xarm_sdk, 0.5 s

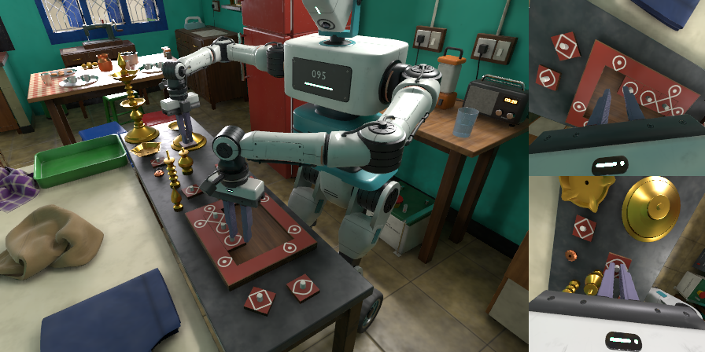R 338 -464 95, 0 0 -100, -100 5 0, 12. L 523 56 66, 1 0 -100, 35 -94 0, 30. Base. Camera 885 550 634, -57 -62 -55, -71 70 -5
right.set_servo_cartesian([337.9, -463.6, 95.2, -179.8, 0.2, -93.0])
right.set_gripper_position(79)
left.set_servo_cartesian([522.5, 55.7, 66.0, -179.9, -0.4, 20.5])
left.set_gripper_position(197)
base.move(0.0, 0.0, 0.0)

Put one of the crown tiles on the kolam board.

right.set_servo_cartesian([351.9, -413.2, 164.8, -180.1, 0.2, -93.0])
right.set_gripper_position(59)
left.set_servo_cartesian([511.5, 175.2, 72.6, -179.9, -0.3, 20.6])
